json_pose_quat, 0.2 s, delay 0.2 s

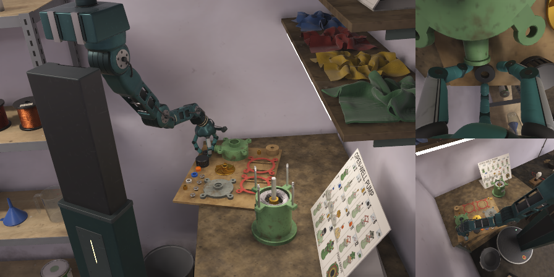R 582 -21 27, 0 0 -100, -95 30 0, 52, tips 0 -34 152, 30 17 152, -29 17 152. Base. Camera -928 -946 1041, 75 46 -47, 48 -87 -8
{"arm": {"position": [0.582, -0.021, 0.027], "rotation": [0.000, -0.590, 0.807, 0.000], "gripper": 0.052, "thumb": [0.000, -0.034, 0.152], "index": [0.030, 0.017, 0.152], "middle": [-0.029, 0.017, 0.152]}, "base": [0.000, 0.000, 0.000]}

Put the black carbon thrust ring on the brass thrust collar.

{"arm": {"position": [0.582, -0.021, 0.025], "rotation": [0.001, -0.590, 0.807, 0.001], "gripper": 0.038, "thumb": [0.000, -0.025, 0.152], "index": [0.024, 0.014, 0.152], "middle": [-0.023, 0.014, 0.152]}}
